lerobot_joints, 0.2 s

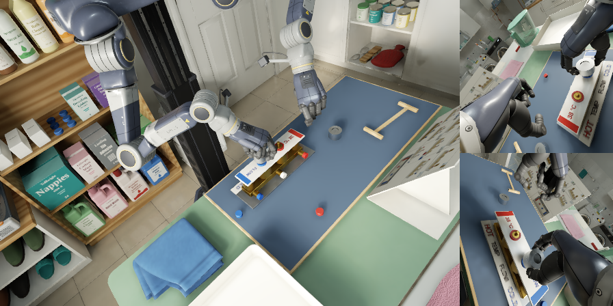R joints 48 23 -80 113 21 -78 7, 415 -41 135, 0 0 -100, 81 59 0, 36, tips 15 20 124, 24 71 125, 6 71 126, -10 43 56, -22 42 51. L joints 46 101 -117 111 58 -31 51, 462 114 189, 0 0 -100, -82 57 0, 25, tips 16 -19 107, 16 -74 108, 6 -44 74, -10 -40 66, -21 -39 59. Torso joints 707. Base. Camera 894 -388 780, -62 33 -71, 64 74 -22
{"right_j1.pos": 47.6, "right_j2.pos": 23.4, "right_j3.pos": -80.4, "right_j4.pos": 113.0, "right_j5.pos": 21.2, "right_j6.pos": -77.8, "right_j7.pos": 6.5, "right_grip.pos": 37, "right_thumb_x.pos": 15.3, "right_thumb_y.pos": 20.1, "right_thumb_z.pos": 124.3, "right_index_x.pos": 23.6, "right_index_y.pos": 71.4, "right_index_z.pos": 125.0, "right_middle_x.pos": 5.9, "right_middle_y.pos": 70.7, "right_middle_z.pos": 125.6, "right_ring_x.pos": -10.1, "right_ring_y.pos": 42.7, "right_ring_z.pos": 55.9, "right_little_x.pos": -21.8, "right_little_y.pos": 41.7, "right_little_z.pos": 50.6, "left_j1.pos": 46.0, "left_j2.pos": 100.7, "left_j3.pos": -117.0, "left_j4.pos": 111.2, "left_j5.pos": 58.3, "left_j6.pos": -31.2, "left_j7.pos": 50.9, "left_grip.pos": 26, "left_thumb_x.pos": 15.7, "left_thumb_y.pos": -19.0, "left_thumb_z.pos": 107.0, "left_index_x.pos": 16.4, "left_index_y.pos": -73.6, "left_index_z.pos": 107.8, "left_middle_x.pos": 6.2, "left_middle_y.pos": -43.7, "left_middle_z.pos": 74.3, "left_ring_x.pos": -9.6, "left_ring_y.pos": -40.3, "left_ring_z.pos": 65.6, "left_little_x.pos": -21.2, "left_little_y.pos": -39.3, "left_little_z.pos": 59.4, "t1.pos": 707.0, "forward.pos": 0.0, "left.pos": 0.0, "turn_left.pos": 0.0}

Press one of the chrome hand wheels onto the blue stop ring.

{"right_j1.pos": 47.7, "right_j2.pos": 23.2, "right_j3.pos": -80.5, "right_j4.pos": 112.9, "right_j5.pos": 21.0, "right_j6.pos": -77.7, "right_j7.pos": 6.5, "right_grip.pos": 22, "right_thumb_x.pos": 17.2, "right_thumb_y.pos": 49.2, "right_thumb_z.pos": 116.2, "right_index_x.pos": 21.9, "right_index_y.pos": 57.0, "right_index_z.pos": 121.3, "right_middle_x.pos": 5.6, "right_middle_y.pos": 56.8, "right_middle_z.pos": 121.0, "right_ring_x.pos": -10.2, "right_ring_y.pos": 43.0, "right_ring_z.pos": 55.8, "right_little_x.pos": -21.4, "right_little_y.pos": 41.7, "right_little_z.pos": 50.6, "left_j1.pos": 46.0, "left_j2.pos": 100.7, "left_j3.pos": -117.1, "left_j4.pos": 111.1, "left_j5.pos": 58.3, "left_j6.pos": -31.2, "left_j7.pos": 50.9, "left_grip.pos": 26, "left_thumb_x.pos": 15.4, "left_thumb_y.pos": -19.3, "left_thumb_z.pos": 107.1, "left_index_x.pos": 16.3, "left_index_y.pos": -73.7, "left_index_z.pos": 107.8, "left_middle_x.pos": 6.3, "left_middle_y.pos": -43.7, "left_middle_z.pos": 74.4, "left_ring_x.pos": -9.6, "left_ring_y.pos": -40.2, "left_ring_z.pos": 65.1, "left_little_x.pos": -21.0, "left_little_y.pos": -39.2, "left_little_z.pos": 59.7, "t1.pos": 707.0, "forward.pos": 0.1, "left.pos": 0.0, "turn_left.pos": 0.0}
